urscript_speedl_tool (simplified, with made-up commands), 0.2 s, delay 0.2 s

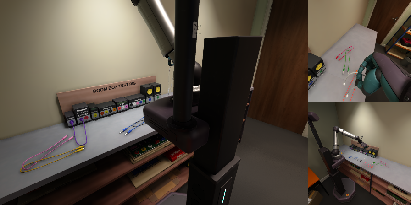R 127 153 1062, -20 94 28, 81 0 59, 0, tips 18 38 106, 19 51 108, 7 45 63, -10 43 56, -22 42 50. Base. Camera 515, -1 38 92, 100 3 0

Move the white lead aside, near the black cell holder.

speedl(in_tool([0.000, 0.000, 0.000, 0.00, 0.00, 0.00]), a=5)
rq_move(253)
set_thumb([0.000, 0.000, 0.000])
set_index([0.000, 0.000, 0.000])
set_middle([0.000, 0.000, 0.000])
set_ring([0.000, 0.000, 0.000])
set_little([0.000, 0.000, 0.000])
set_base([0.000, -0.297, 0.00])
